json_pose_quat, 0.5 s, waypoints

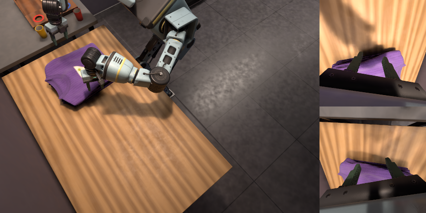R 585 -191 152, 20 0 -98, -94 -29 -19, 70. L 589 211 154, 19 1 -98, 94 -29 18, 55. Base. Camera 689 856 1114, -28 -33 -90, -79 62 1
{"right": {"position": [0.585, -0.191, 0.152], "rotation": [0.060, -0.801, 0.591, -0.079], "gripper": 0.070}, "left": {"position": [0.589, 0.211, 0.154], "rotation": [0.054, 0.798, 0.594, 0.082], "gripper": 0.055}, "base": [0.000, 0.000, 0.000]}

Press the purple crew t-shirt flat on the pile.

{"right": {"position": [0.662, -0.196, 0.112], "rotation": [0.015, -0.715, 0.699, -0.006]}, "left": {"position": [0.675, 0.215, 0.114], "rotation": [0.008, 0.695, 0.719, 0.010]}}
